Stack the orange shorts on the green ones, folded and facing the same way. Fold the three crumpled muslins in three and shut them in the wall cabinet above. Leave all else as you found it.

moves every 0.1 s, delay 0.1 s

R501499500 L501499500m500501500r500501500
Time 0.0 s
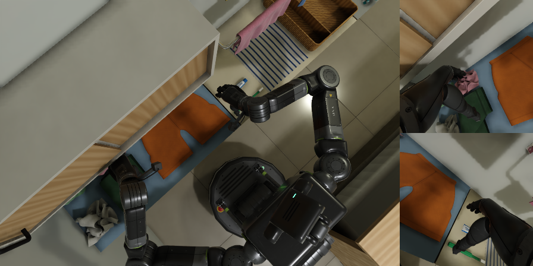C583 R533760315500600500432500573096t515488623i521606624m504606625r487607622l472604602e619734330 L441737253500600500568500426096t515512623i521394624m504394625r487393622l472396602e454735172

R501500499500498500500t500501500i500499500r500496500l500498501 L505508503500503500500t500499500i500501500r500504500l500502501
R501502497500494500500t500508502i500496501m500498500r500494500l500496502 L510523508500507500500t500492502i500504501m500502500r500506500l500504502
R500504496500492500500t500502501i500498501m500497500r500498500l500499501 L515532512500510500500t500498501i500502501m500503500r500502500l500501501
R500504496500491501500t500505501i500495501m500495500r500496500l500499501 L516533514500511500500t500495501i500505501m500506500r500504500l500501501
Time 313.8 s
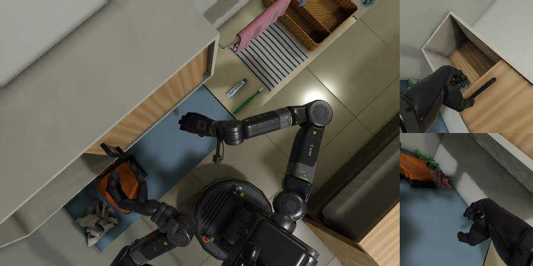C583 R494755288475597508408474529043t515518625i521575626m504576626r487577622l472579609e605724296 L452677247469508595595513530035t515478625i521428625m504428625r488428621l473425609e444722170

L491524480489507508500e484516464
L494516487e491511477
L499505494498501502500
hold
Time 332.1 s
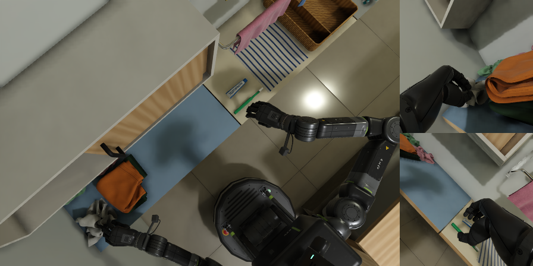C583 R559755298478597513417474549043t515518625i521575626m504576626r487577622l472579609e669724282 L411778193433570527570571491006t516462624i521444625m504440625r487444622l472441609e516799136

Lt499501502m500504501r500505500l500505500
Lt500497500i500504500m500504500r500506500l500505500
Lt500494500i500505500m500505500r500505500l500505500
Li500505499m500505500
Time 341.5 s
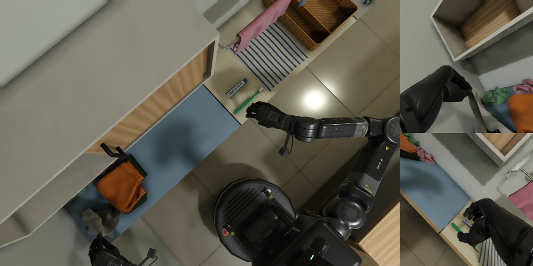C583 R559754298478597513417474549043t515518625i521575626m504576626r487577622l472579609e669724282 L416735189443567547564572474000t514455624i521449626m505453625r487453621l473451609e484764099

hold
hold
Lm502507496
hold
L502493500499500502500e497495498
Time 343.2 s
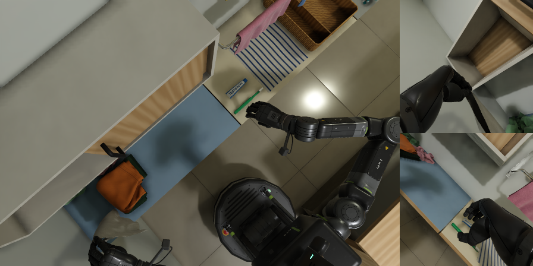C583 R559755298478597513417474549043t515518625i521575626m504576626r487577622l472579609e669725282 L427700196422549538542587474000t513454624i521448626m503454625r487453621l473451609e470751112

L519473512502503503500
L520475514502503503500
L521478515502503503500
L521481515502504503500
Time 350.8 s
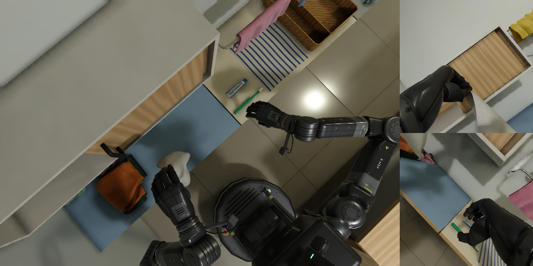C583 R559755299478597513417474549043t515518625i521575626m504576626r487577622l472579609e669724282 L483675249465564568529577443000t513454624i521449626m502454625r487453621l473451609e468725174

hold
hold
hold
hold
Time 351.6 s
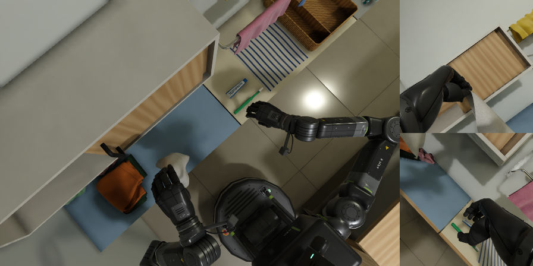C583 R559755299478597513417474549043t515518625i521575626m504576626r487577622l472579609e669724282 L483675249465564568529577443000t513454624i521449626m502454625r487453621l473451609e468725174

hold
hold
hold
hold
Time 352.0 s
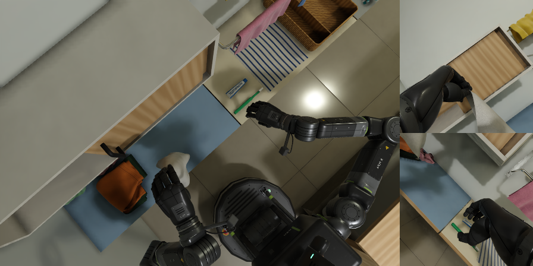C583 R559755299478597513417474549043t515518625i521575626m504576626r487577622l472579609e669724282 L483675249465564568529577443000t513454624i521449626m502454625r487453621l473451609e468725174

hold
hold
hold
R497496496498501504500 L497500497500497498500
R494494493495502508500 L494500496500493497500
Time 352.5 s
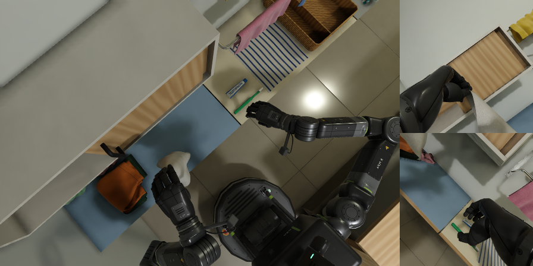C583 R559755299478597513417474549043t515518625i521575626m504576626r487577622l472579609e669724282 L483675249465564568529577443000t513454624i521449626m502454625r487453621l473451609e468725174

R493493492494502509500 L493500496500491497500
R493493492494503509500 L493500496500491498500
R492492491494503509500 L493500496499492497500
R492493491494502510500i500501500 L493500496499492497500
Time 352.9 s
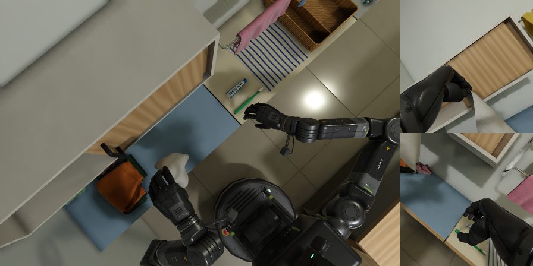C583 R555752295465593506423468555043t515518625i521575626m504576626r487577622l472579609e670725281 L480676248459566563540575447000t513453624i521448626m502454625r487453621l473451609e469723175

R492494491494502510500 L494500496500491497500
R492494491494503509500 L494500496500491498500
R492494491494503509500 L494500497499491497500
R491493490495502510500t500499500m500501500 L494501497499491497500
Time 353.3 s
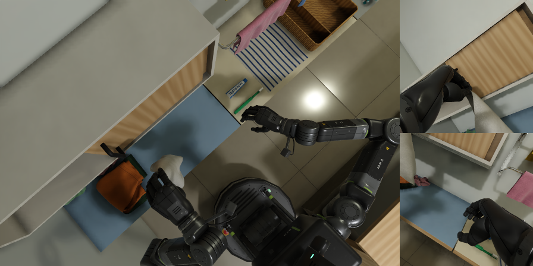C583 R551749292452588499430463561043t515518624i521576626m504576626r487577622l472579609e670725281 L477676246454569557549573452000t513453624i521448626m503454625r487453621l473451609e470721176

R491493490495502510500 L495500498500491497500
R491494490494503509500 L495500498500491497500
R491495490494503509500 L495500498499492497500
R490495489494502510500r500501500l500501500 L495500498499492498500
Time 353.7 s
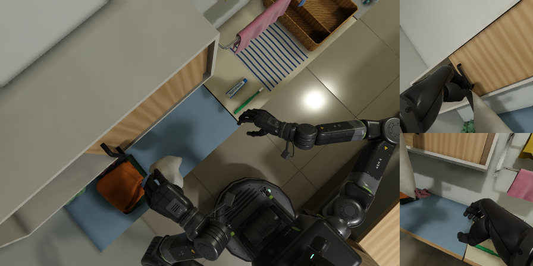C583 R547747288440580494438459567044t515517624i521576626m504577626r487577622l472579609e670727281 L474677246451571550559570459000t514453624i521447626m503454625r487453621l473451609e471718179

R490494489494502510500 L495500499499491498500
R490494489494503509500 L496501499500491497500
R490495489494503509500 L497500500501491497500e503490503
R489495488494502509500 L498499500500491498500e496474488
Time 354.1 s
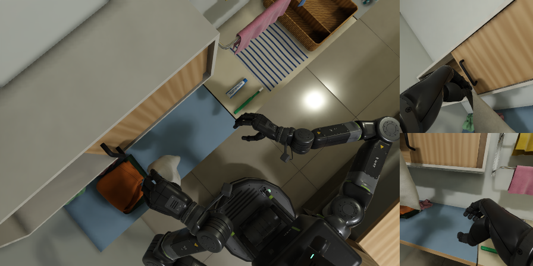C583 R542745284429570490447457573044t515517624i521576626m504577626r487577622l472579609e668730282 L472678246448574543566567466000t514453624i521447626m503454625r487453621l473451609e472716181

R490495488494502510500 L497499499500490498500e493461477
R490495488495503510500 L496500498501490498500e496460477
R489496488495503509500 L496500499501491497500e501461481
R488496488494503509500 L497500500501491497500e505465486
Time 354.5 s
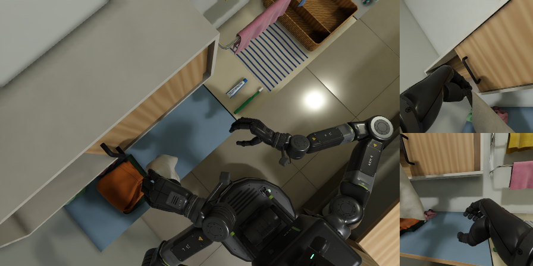C583 R538743279420558487456456578044t515517624i521576626m504577626r487577622l472579609e664735283 L471678246444575536572565476000t514453623i521447626m503454625r487453621l473451609e471702174

R488496488494503510500e485516504 L497500500501490498500e508467490
R488496487494502510500e484517503 L497501500500490498500e510470493
R488495486494502509500 L497499500500491497500e512471495
R488497486494503509500 L498500500501491497500e513475499
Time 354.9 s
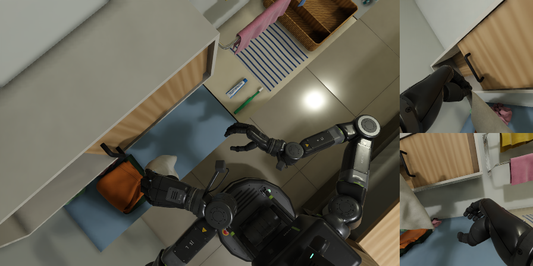C583 R532741274412545485465458584044t515517624i521576626m504577626r487577622l472579609e658742285 L469679247442577528577563487000t514453623i521447626m503454625r487453621l473451609e474688170

R488496487494503509500 L498499501501491498500e514477500
R487496487494503510500 L498500501501491498500e515479503
R487496486494502510500 L498500501501490498500e515481503
R486497486494502509500 L498500501500490498500e516482505
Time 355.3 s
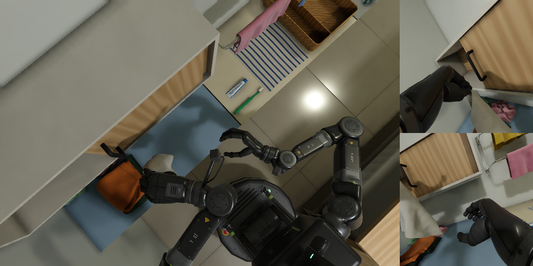C583 R527739269406531486474462589044t515517624i521576626m504577626r487577622l472579609e649752284 L468679247441578521580560499000t514453623i521447627m503454625r487453621l473451609e480678169

R486497486494503509500 L498500501500491498500e516484506
R487497486495503509500 L498500501501491498500e515487506
R492498490497502506500
L500499499500498499500
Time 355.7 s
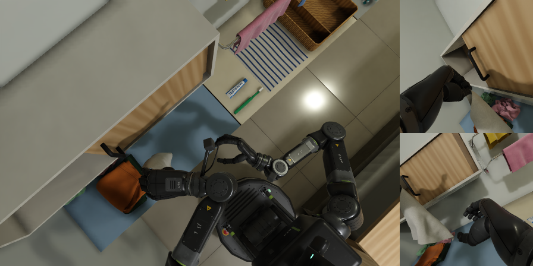C583 R521738264402518487482466592044t515517624i521576626m504577626r487577622l472579609e638764281 L467680248441580513581558510000t514452623i521447627m503454625r487453621l473451609e486671172

hold
hold
hold
hold
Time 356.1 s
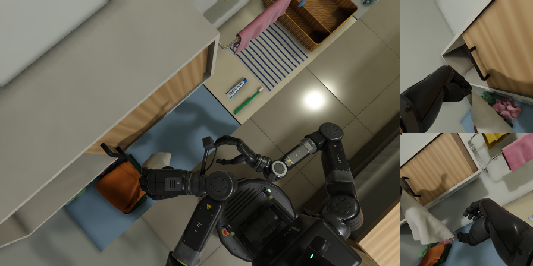C583 R521738264402517488482466592044t515517624i521576626m504577626r487577622l472579609e637765280 L467680248442580513581557510000t514452623i521447627m503454625r487453621l473451609e487671172

hold
hold
hold
hold
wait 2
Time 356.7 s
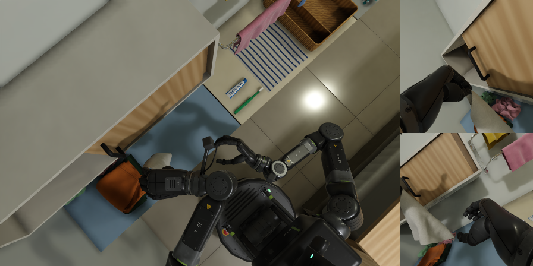C583 R521738264402517487482466592044t515517624i521576626m504577626r487577622l472579609e637765280 L467680248442580513581557510000t514452623i521447627m503454625r487453621l473451609e487671172

hold
hold
hold
hold
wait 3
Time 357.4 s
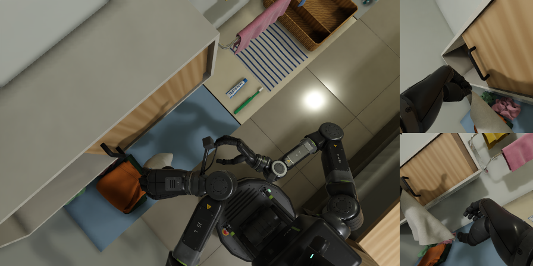C583 R521738264402517487482466592044t515517624i521576626m504577626r487577622l472579609e637765280 L467680248442580513581557510000t514452623i521447627m503454625r487453621l473451609e487671172

hold
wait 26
R500500495505504501500i500501500 L502496500e505495501
R500501491511508502500t500499500m500501500 L505494502e508492501
R500501488513510502500 L506492503e510492503
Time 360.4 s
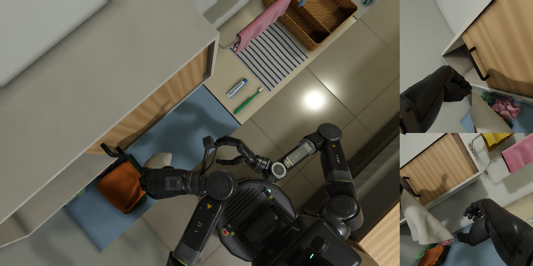C583 R521738263402517492486462591045t515517624i521577626m504577626r487577622l472579609e636766280 L468679249442580513581557510000t514452623i521447627m503454625r487453621l473451609e488670172

R500500489512510502500r500501500l500501500 L506492503e510493503
R499501489512510502500 L505493504e510493503
R498500489513511502500t500499500i500501500 L505493504e510492503
R498500489513511503500 L506493504e510493503
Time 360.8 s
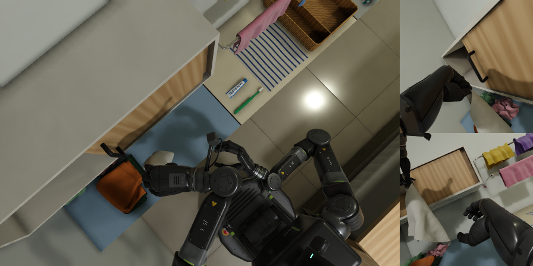C583 R520739259401514510500445583046t515516624i521577626m504578626r487578622l472580609e629774275 L470677251442580513581557510000t514452623i521447627m503454625r487453621l473451609e492667173

R498501490512510503500m500501500r500501500 L506494503e510494503
R497501490512510502500 L506493503
R497500490512510502500l500501500 L506493504
R496501490512510502500 L506494504
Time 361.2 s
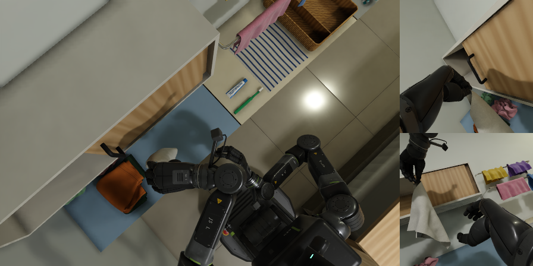C583 R520739256404508525513432573047t515516624i521578626m504578626r487579621l472580609e622780270 L472674252442580513581557510000t514452623i521447627m503454625r487453621l473451609e496664175

R496501491513510502500 L506494504
R496500491513510502500 L507493504
R495500491512510503500t500499500i500501500m500501500r500501500 L507493504
R494500491512510503500 L507494504
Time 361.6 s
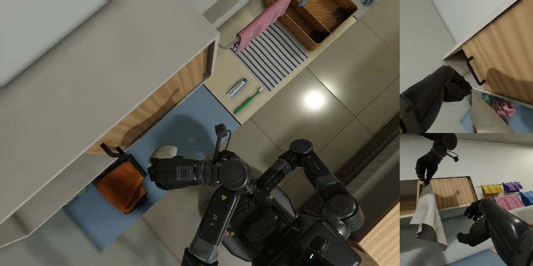C583 R518739253409498542526420554048t515516624i521578626m504579626r487579621l472581609e616783265 L475672255442580513581557510000t514452623i521447627m503454625r487453621l473451609e499663177

R494500491513510502500 L506494504
R494500492513510502500 L506494504
R494500492512510502500e485499496 L507494505
R494500493512510502500 L507494505
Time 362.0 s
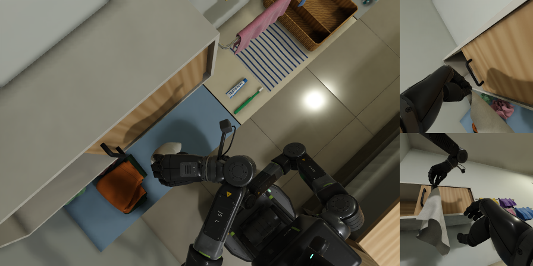C583 R515739250417486553536413533049t515515624i521579626m504579626r487580621l472581609e610785261 L477670257442580513581557510000t514452623i521447627m503454625r487453621l473451609e502663180

R493500492512510502500 L507494504
R492500493513510502500 L507495504
R491499493513509502500 L506495504
R491499493512510502500 L507494505
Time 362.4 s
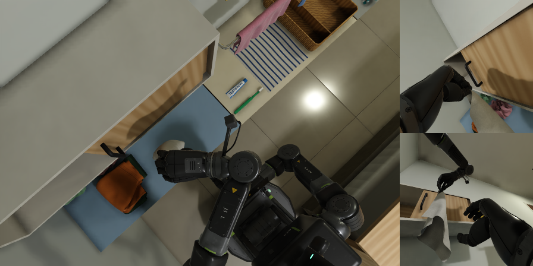C583 R513739247426473562542410511049t515515624i521579626m504579626r487580621l472581609e603785259 L480668260442580513581557511000t514452623i521447627m503454625r487453621l473451609e505663182

R492498493512510502500 L507494505
R491497493512510502500 L507495505
R490497493513510502500 L507495505
R490498494513510502500 L507495505
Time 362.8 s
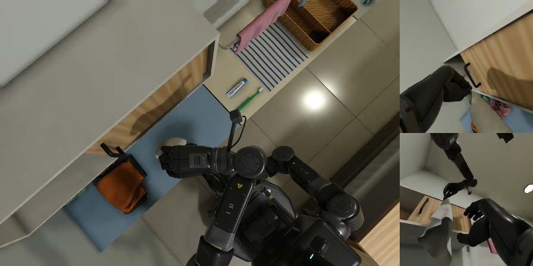C583 R509738245437459566545411488049t515515624i521579626m504579626r487580621l472581609e597783257 L483666262442580513581557510000t514452623i521447627m503454625r487453621l473451609e509663185

R490498494512510502500 L508495505
R490497494512510502500 L508495505
R489496494512510502500 L508495505
R489496494512510502500 L508495505
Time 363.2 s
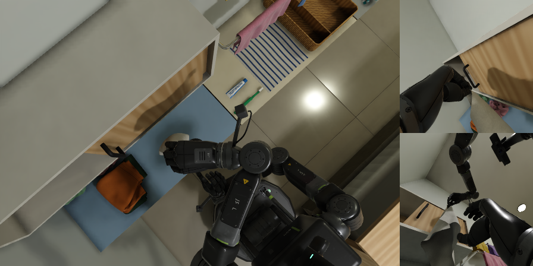C583 R505737243448445566544417465049t515515624i521579626m504579626r487580621l472581609e590781256 L485664265442580513581557510000t514452623i521447627m503454625r487453621l473451609e513663188

R488497494512510502500 L508495505
R488496495513510502500 L507495505
R489496496512509502500 L507495505
R493497497507505501500 L505497503
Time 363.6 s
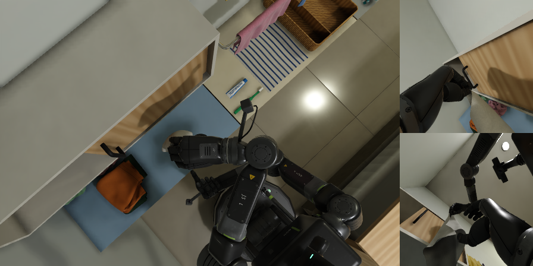C583 R500735240460432561539427444049t515515624i521579626m504579626r487580621l472581609e583777255 L488663268442580513581557510000t514452623i521447627m503454625r487453621l473451609e517664191

R498499499502502500500
hold
hold
hold
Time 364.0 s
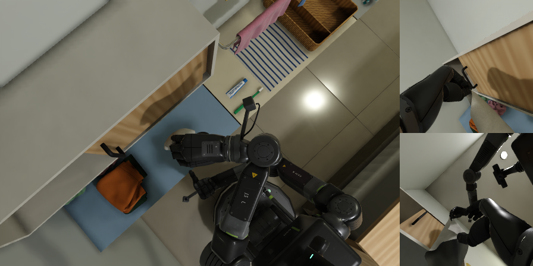C583 R499735240462429560538429440049t515515624i521579626m504579626r487580621l472581609e581776254 L489663268442580513581557510000t514452623i521447627m503454625r487453621l473451609e519664192

hold
hold
hold
hold
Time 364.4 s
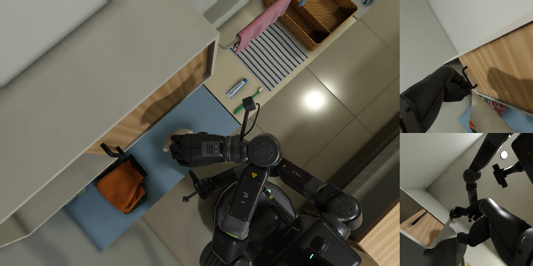C583 R499735240462429560538429440049t515515624i521579626m504579626r487580621l472581609e581776254 L489663268442580513581557510000t514452623i521447627m503454625r487453621l473451609e519664192

hold
hold
hold
hold
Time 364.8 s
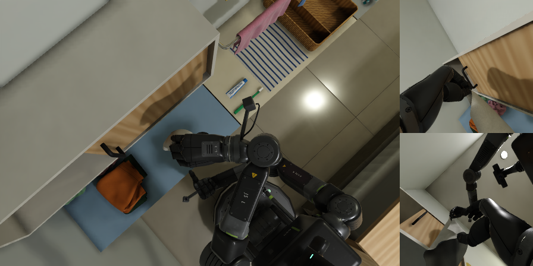C583 R499735240462429560538429440049t515515624i521579626m504579626r487580621l472581609e581776254 L489663268442580513581557510000t514452623i521447627m503454625r487453621l473451609e519664192

hold
hold
hold
hold
